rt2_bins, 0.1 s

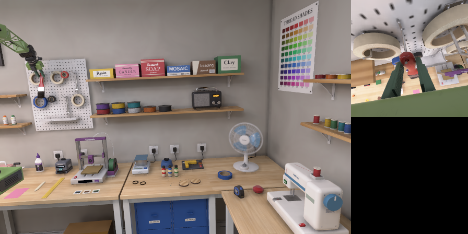R 893 143 839, 61 3 -79, 6 -100 0, 30. Base. Camera -908 -1020 782, 98 3 -18, 2 -100 -4

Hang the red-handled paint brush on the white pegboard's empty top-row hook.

0 129 128 128 128 118 129 252 128 128 128
